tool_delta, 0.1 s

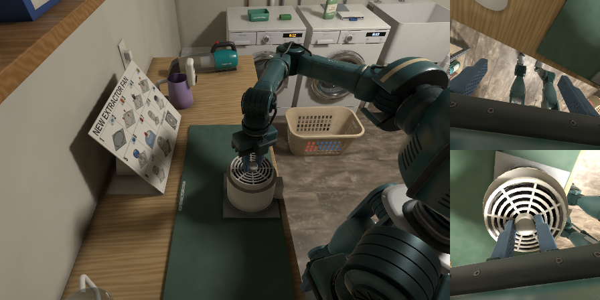R 69 557 509, -1 100 -1, 90 1 44, 30. L 139 447 90, 0 100 0, -25 0 97, 110. Base. Camera 709, -1 70 71, 100 2 0

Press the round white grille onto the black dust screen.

R500500511500500500490 L501500500500500500500 B500500500
